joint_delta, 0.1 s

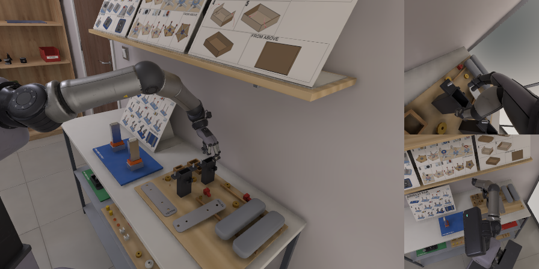R joints 131 61 2 72 96 73 -50, 364 -583 144, 0 0 -100, -66 -75 0, 50, tips 12 8 105, 20 70 105, 5 70 106, -8 34 56. Torso joints 819. Base. Camera -422 -632 655, 88 9 -47, 14 -99 5

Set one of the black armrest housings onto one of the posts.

R457498517490505480509493t500503500i500496500m500496500r500500500 B500500500
